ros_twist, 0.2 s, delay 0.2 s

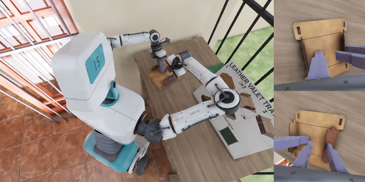R 473 -145 47, 16 28 -95, -48 -82 -32, 44. L 507 -86 15, -20 -36 -91, -46 -79 41, 0. Base. Camera -119 -296 896, 40 29 -87, 47 -88 -7

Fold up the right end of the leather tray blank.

right_twist: {linear: {x: 0.005, y: 0.009, z: -0.043}, angular: {x: 0.00, y: 0.00, z: 0.00}}
right_gripper: {position: 0.044}
left_twist: {linear: {x: 0.000, y: 0.000, z: 0.000}, angular: {x: 0.00, y: 0.00, z: 0.00}}
left_gripper: {position: 0.000}
cmd_vel: {linear: {x: 0.000, y: 0.000}, angular: {z: 0.00}}
